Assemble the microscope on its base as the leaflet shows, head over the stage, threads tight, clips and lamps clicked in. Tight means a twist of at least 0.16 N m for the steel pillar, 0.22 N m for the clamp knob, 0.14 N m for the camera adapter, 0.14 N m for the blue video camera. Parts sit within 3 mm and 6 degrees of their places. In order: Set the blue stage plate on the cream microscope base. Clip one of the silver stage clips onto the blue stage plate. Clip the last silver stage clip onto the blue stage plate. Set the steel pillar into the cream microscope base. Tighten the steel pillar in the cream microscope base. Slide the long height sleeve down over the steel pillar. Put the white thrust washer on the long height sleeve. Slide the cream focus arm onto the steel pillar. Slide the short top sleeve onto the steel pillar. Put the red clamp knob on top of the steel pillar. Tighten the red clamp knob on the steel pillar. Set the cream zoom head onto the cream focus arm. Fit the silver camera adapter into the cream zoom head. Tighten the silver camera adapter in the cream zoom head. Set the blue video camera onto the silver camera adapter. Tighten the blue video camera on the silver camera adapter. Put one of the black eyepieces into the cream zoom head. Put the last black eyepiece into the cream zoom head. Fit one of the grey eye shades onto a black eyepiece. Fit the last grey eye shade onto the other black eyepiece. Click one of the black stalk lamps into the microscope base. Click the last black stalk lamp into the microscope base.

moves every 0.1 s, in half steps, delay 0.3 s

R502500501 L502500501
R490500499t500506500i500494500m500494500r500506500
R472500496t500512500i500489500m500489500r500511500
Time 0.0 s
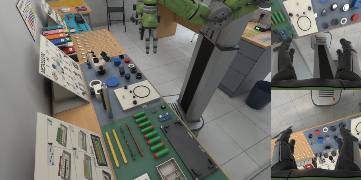C545 R508590489500600500516500401126t518426647i518574647m482574647r482426647e578552510 L515585419500600500484500599126t518574647i518426647m482426647r482574647e587550412

R458516501t500511500i500489500m500489500r500511500
R453540512t500509499i500490499m500490499r500510499
R454562523t500506500i500496500m500496500r500504500
R461574531t500502500i500501500m500501500r500499500
R469568529t500503502i500487501m500487501r500513501 L502498501
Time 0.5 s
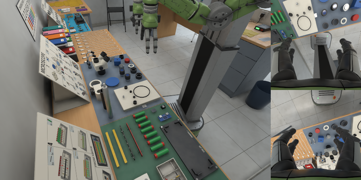C545 R501592489501600500516500401108t518438647i518562647m482562647r482438647e573553509 L515585419500600500484500599126t518574647i518426647m482426647r482574647e587550412

R477550523t500497500i500497500m500497500r500503500
R488530513t500500499i500499500m500499500r500501500
R496512505t500500499i500505499m500505499r500495499
hold
Rt500501500
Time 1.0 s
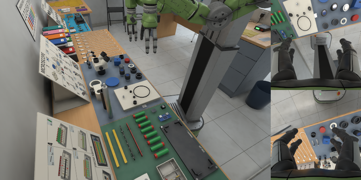C545 R492609496501600500516500401096t518442647i518553647m482553647r482447647e566562508 L515585419500600500484500599126t518574647i518426647m482426647r482574647e587550412

hold
R502498501
hold
R504496501
hold
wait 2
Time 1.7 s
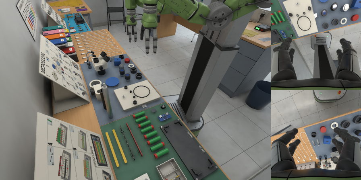C545 R492609496500600500516500401098t518443647i518557647m482557647r482443647e566563508 L515585419500600500484500599126t518574647i518426647m482426647r482574647e587550412

R502494501 L502494501
R502482501e502480501 L502482501e500484500
R502472501e502468501 L502472501e500474500
R502472501e502472501 L502472499e500474500
Re502486501 L504486499e502486501
hold
